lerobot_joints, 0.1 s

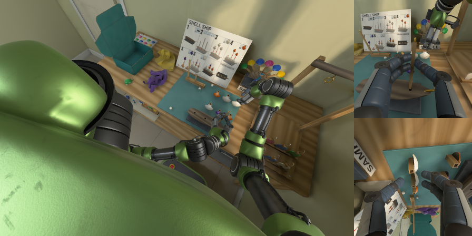R joints -12 26 98 7 -80 -160, 650 -43 885, 3 32 -95, -100 -1 -3, 35, tips 0 -27 145, 12 25 146, -12 25 147. L joints -55 -20 133 -34 -42 121, 445 -7 933, 97 15 -17, 12 -98 -16, 1, tips 0 9 145, 12 -9 146, -12 -9 146. Torso joints 509. Base. Camera 85 34 1493, 37 24 -90, 55 -84 0
{"right_j1.pos": -12.0, "right_j2.pos": 26.3, "right_j3.pos": 98.5, "right_j4.pos": 6.6, "right_j5.pos": -79.9, "right_j6.pos": -160.5, "right_grip.pos": 27, "right_thumb_x.pos": 0.0, "right_thumb_y.pos": -26.6, "right_thumb_z.pos": 145.1, "right_index_x.pos": 11.5, "right_index_y.pos": 25.2, "right_index_z.pos": 146.4, "right_middle_x.pos": -11.5, "right_middle_y.pos": 25.1, "right_middle_z.pos": 146.6, "left_j1.pos": -54.5, "left_j2.pos": -20.3, "left_j3.pos": 133.0, "left_j4.pos": -33.5, "left_j5.pos": -42.2, "left_j6.pos": 120.8, "left_grip.pos": 1, "left_thumb_x.pos": 0.0, "left_thumb_y.pos": 9.0, "left_thumb_z.pos": 144.8, "left_index_x.pos": 11.5, "left_index_y.pos": -9.4, "left_index_z.pos": 146.3, "left_middle_x.pos": -11.5, "left_middle_y.pos": -9.4, "left_middle_z.pos": 146.2, "t1.pos": 508.7, "forward.pos": 0.0, "left.pos": 0.0, "turn_left.pos": 0.0}

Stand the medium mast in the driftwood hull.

{"right_j1.pos": -11.9, "right_j2.pos": 26.3, "right_j3.pos": 98.5, "right_j4.pos": 6.6, "right_j5.pos": -79.9, "right_j6.pos": -160.5, "right_grip.pos": 28, "right_thumb_x.pos": 0.0, "right_thumb_y.pos": -26.8, "right_thumb_z.pos": 145.2, "right_index_x.pos": 11.5, "right_index_y.pos": 26.0, "right_index_z.pos": 146.4, "right_middle_x.pos": -11.5, "right_middle_y.pos": 25.9, "right_middle_z.pos": 146.5, "left_j1.pos": -53.8, "left_j2.pos": -20.8, "left_j3.pos": 132.4, "left_j4.pos": -32.4, "left_j5.pos": -40.9, "left_j6.pos": 120.5, "left_grip.pos": 0, "left_thumb_x.pos": 0.0, "left_thumb_y.pos": -7.4, "left_thumb_z.pos": 137.2, "left_index_x.pos": 11.5, "left_index_y.pos": 5.0, "left_index_z.pos": 140.2, "left_middle_x.pos": -11.5, "left_middle_y.pos": 5.0, "left_middle_z.pos": 140.1, "t1.pos": 508.7, "forward.pos": 0.1, "left.pos": 0.0, "turn_left.pos": 0.0}
